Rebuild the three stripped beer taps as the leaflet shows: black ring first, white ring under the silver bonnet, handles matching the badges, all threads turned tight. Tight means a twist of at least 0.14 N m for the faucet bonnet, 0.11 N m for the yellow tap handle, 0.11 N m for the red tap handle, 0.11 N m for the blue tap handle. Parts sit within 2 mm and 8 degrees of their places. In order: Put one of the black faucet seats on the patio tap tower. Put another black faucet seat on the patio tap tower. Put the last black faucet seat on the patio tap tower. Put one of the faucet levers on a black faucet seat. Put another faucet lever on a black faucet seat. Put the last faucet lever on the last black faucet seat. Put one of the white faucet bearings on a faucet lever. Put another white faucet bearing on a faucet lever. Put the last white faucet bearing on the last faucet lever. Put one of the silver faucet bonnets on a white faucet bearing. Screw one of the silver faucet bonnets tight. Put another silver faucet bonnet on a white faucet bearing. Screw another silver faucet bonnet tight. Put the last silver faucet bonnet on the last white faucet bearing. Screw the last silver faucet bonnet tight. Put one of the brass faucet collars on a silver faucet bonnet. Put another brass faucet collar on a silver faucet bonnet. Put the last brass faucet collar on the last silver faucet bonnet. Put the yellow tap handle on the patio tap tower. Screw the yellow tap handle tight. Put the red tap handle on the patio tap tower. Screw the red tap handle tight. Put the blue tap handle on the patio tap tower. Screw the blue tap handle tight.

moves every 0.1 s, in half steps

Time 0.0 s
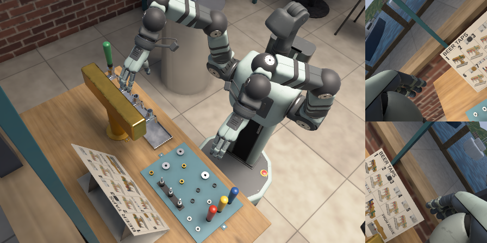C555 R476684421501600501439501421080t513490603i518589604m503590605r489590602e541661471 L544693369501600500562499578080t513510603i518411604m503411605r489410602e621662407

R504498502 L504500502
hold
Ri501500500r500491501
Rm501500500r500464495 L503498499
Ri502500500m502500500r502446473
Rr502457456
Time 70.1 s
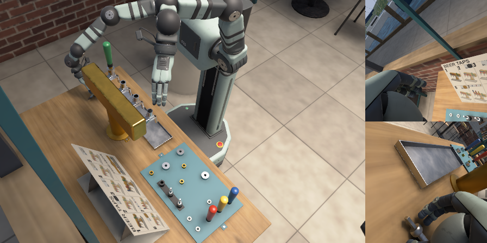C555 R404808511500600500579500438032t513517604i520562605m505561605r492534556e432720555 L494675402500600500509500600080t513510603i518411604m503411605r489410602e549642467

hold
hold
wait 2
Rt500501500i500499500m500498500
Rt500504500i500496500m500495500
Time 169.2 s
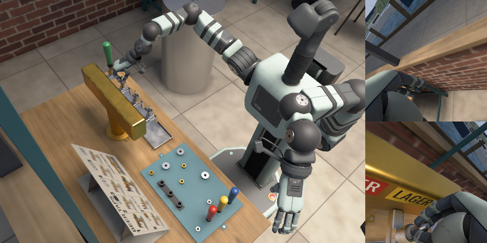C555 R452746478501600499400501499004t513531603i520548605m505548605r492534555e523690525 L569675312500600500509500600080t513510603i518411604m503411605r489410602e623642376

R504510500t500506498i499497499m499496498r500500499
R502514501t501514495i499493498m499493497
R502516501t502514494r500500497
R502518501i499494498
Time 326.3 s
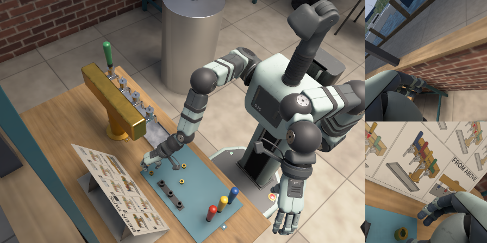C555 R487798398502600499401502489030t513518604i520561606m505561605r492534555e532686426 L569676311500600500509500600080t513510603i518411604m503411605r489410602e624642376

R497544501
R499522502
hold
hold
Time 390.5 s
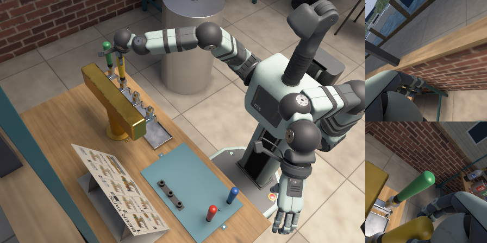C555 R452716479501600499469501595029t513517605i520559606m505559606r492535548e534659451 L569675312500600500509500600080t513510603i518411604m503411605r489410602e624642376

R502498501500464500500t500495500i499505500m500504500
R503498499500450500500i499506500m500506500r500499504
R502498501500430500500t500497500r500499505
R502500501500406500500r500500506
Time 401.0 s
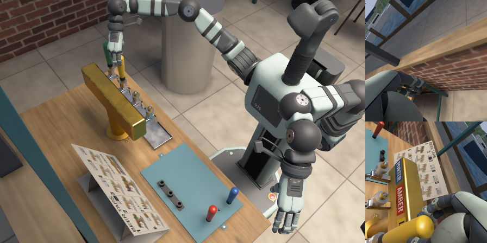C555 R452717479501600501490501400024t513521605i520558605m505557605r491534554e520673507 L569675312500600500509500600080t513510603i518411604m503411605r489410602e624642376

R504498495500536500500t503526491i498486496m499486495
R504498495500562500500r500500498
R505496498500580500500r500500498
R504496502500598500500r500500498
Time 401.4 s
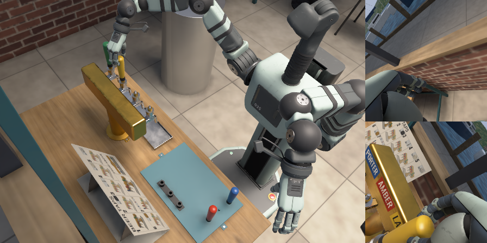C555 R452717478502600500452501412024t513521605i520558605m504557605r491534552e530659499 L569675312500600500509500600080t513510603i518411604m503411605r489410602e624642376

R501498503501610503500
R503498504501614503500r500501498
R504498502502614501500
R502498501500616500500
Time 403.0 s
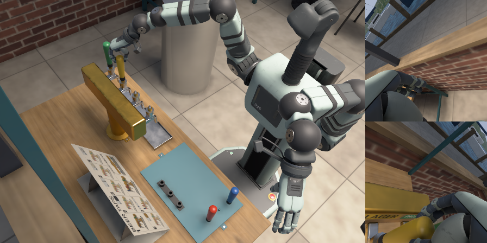C555 R452717478502600499401502512023t509521604i520556605m505557606r491536547e545646470 L569675312500600500509500600080t513510603i518411604m503411605r489410602e624642376

R504496497502522501500
R503496499500514500500t513527490i497487496
hold
Rt516527490
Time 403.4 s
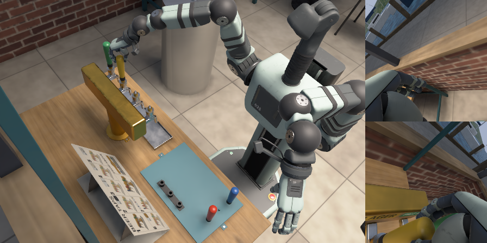C555 R452717478502600499402502519023t507521604i520556605m505557606r491536547e545646467 L569675312500600500509500600080t513510603i518411604m503411605r489410602e624642376

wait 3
R504496500t517528490
hold
hold
R504496502500490500500
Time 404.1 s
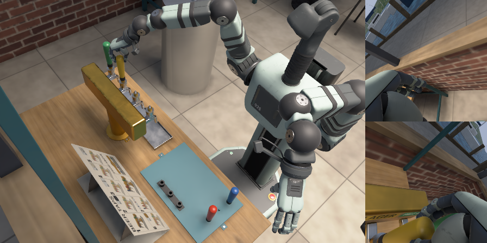C555 R452717478502600499402502519023t509520604i520556605m505556605r491536547e545646468 L569675312500600500509500600080t513510603i518411604m503411605r489410602e624642376

R503496499500476500500
R503496499500470500500
R503496499500470500500
R503496499499470502500
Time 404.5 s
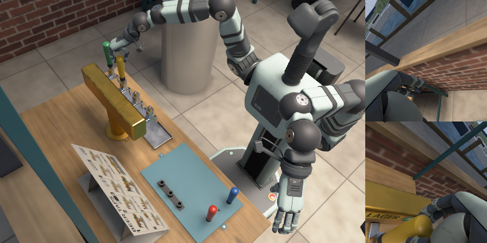C555 R452717478502600499400502497023t514520605i520557605m505555605r491536547e545645473 L569675312500600500509500600080t513510603i518411604m503411605r489410602e624642376

R503496499499470502500
R503496499500470500500t508527490i498485495m500489495
R503496499500470500500
R505496498500470500500
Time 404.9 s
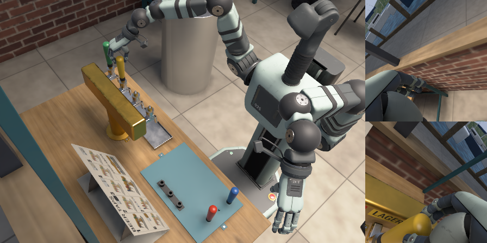C555 R452717478501600499404501473023t519520605i519558605m505554605r491536547e543646480 L569675312500600500509500600080t513510603i518411604m503411605r489410602e623642376

R505496498500470500500t503527490i498484495m500491496
R504496497500468500500t500527490
R504496497500470500500t499520494i499488497m500494497
R505496498500482500500t499507499i500496499m500498499
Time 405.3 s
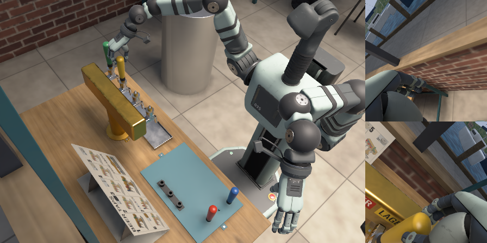C555 R452717478501600500413501451022t522520605i519558606m504553605r491536547e540648486 L569675312500600500509500600080t513510603i518411604m503411605r489410602e624642376

Rt499499500i501500500m500501500
Ri500501500
Rt500499500m500501500
Ri499501500m500501500
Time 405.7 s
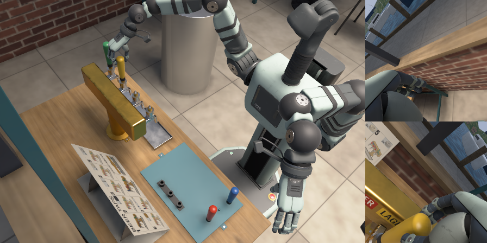C555 R452717478501600500414501449026t521518605i520560606m504555605r491536547e540648487 L569675312500600500509500600080t513510603i518411604m503411605r489410602e624642376

R503496499t500497500i499503500m500503500
R503492499500498500500t497495500i500506500m501509500r500499502
R504488500t495495500m501511500r500498505
R504478502t494497500i501502500m501507500r500498505
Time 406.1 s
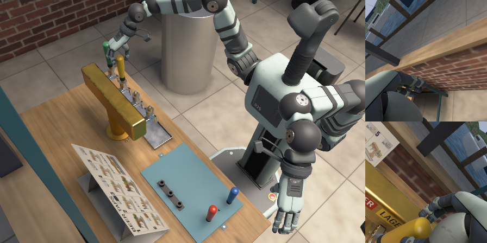C555 R452715478501600500415501448037t519514605i519565606m505562605r491535549e540648487 L569675312500600500509500600080t513510603i518411604m503411605r489410602e623642376

R505466498t495500499m500502500r500499505
R517456479500498500500t496500499r500499504
R534454458500494500500t498499500i500501500m500501501
R550478438500490500500t498497500i500502499m500503500r500500502e530482452
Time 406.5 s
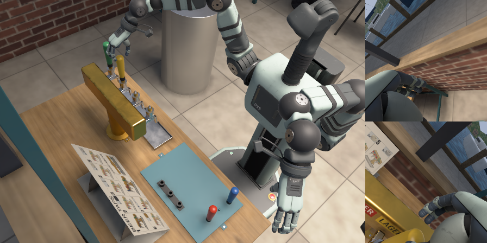C555 R455707474501600500416501446039t514513604i520565606m505565605r491534554e544646486 L569675312500600500509500600080t513510603i518411604m503411605r489410602e623642376

R561508425500486500500e526486424
R562524419500486500500e524492414
R562526419498486499500i500501500e529494427
R563526421498486499500e532498433
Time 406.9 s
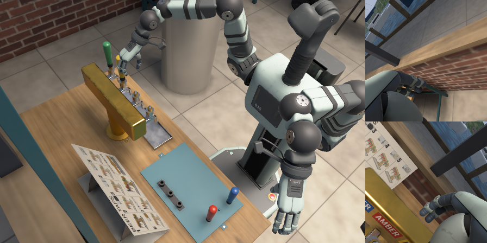C555 R467711456501600500422501438044t512511604i520567605m505568605r491534555e551643469 L569676311500600500509500600080t513510603i518411604m503411605r489410602e623642376

R564524422500486500500e533504432
R564524422500486500500e537506438
R563524420500486500500
R563526420500486500500
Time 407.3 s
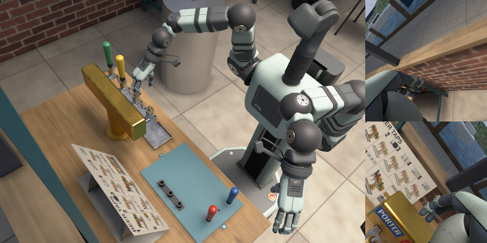C555 R481716439501600500429501430044t512511604i520568605m505568605r491534555e560644455 L569675311500600500509500600080t513510603i518411604m503411605r489410602e623642376

R563528421498486499500e536504466
R562528423498486499500
R559530424500486500500e531506473
R559532424500486500500e524500492
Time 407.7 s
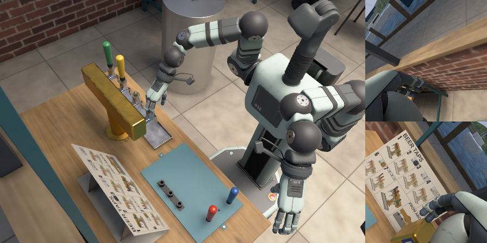C555 R494723421501600500436501423044t512511604i520568605m505568605r491534555e568645448 L569675311500600500509500600080t513510603i518411604m503411605r489410602e623642376

R561534425500486500500e517496506
R561536425500486500500e506496510
R558536426500486500500e496496509
R560536427500486500500e487498505
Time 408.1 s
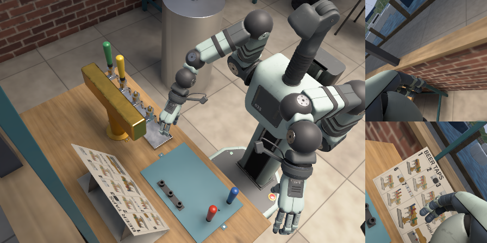C555 R507731404501600500445501416044t512511604i520568605m505568605r491534555e571644450 L569675311500600500509500600080t513510603i518411604m503411605r489410602e623642376

R560538427498486499500e480502499
R558540426498486499500e470508492
R558542426500486500500e462512486
R560542427500486500500e458518482
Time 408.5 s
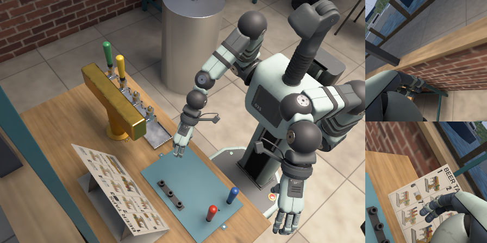C555 R519740387502600500454501411044t512511604i520568605m505568605r491534555e565645448 L569676311500600500509500600080t513510603i518411604m503411605r489410602e623642376

R560542427497486501500e455524474
R558542426497486501500e451532467
R557544428500486500500e452538461
R559544429500486500500e457546455
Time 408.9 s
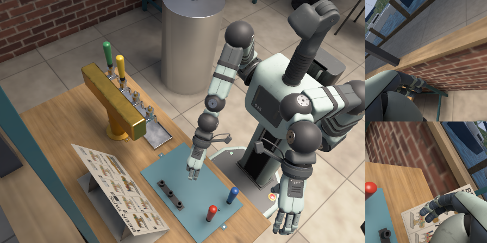C555 R532749370502600500463501407044t512511604i520568605m505568605r491534555e555651442 L569676311500600500509500600080t513510603i518411604m503411605r489410602e624642376

R557542428500486500500e467550448
R557542428500486500500e471556446
R558544430497486501500e470564448
R549548440497488501500e470570452
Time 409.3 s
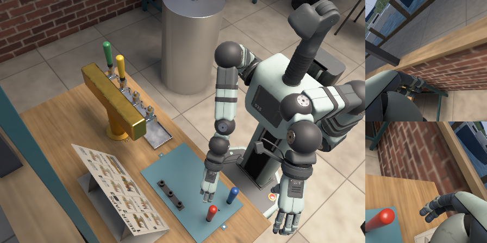C555 R544759353502600500473500404044t512511604i520568605m505568605r491534555e549663431 L569676311500600500509500600080t513510603i518411604m503411605r489410602e624642376

R537550456500492500500e474568458
R520544477500496500500e476554473
R508530493e476540486
R502514501498498499500
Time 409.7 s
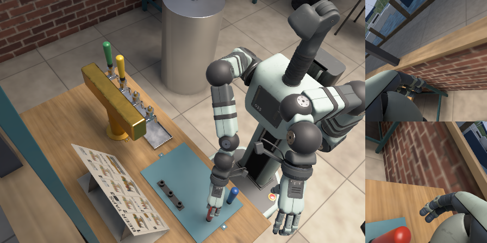C555 R549769347502600500477501403044t512511604i520568605m505568605r491534555e543675424 L569676311500600500509500600080t513510603i518411604m503411605r489410602e624642376

hold
hold
hold
hold
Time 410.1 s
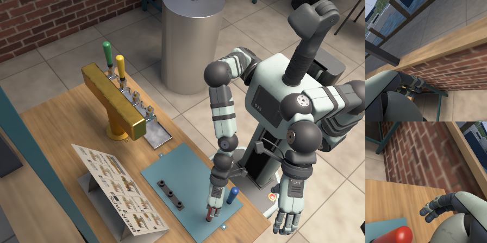C555 R549769347502600500477500403044t512511604i520568605m505568605r491534555e542676424 L569675311500600500509500600080t513510603i518411604m503411605r489410602e624642376

hold
R500500504
R497500505
hold
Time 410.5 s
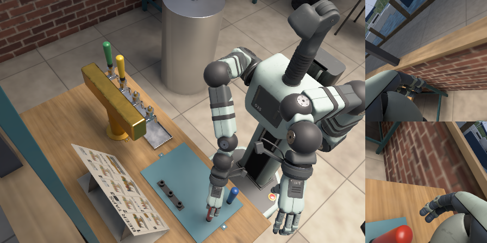C555 R548769347502600500477500403044t512511604i520568605m505568605r491534555e542676425 L569676311500600500509500600080t513510603i518411604m503411605r489410602e624642376

hold
hold
R501510503
R500522504
R500538504e482536491
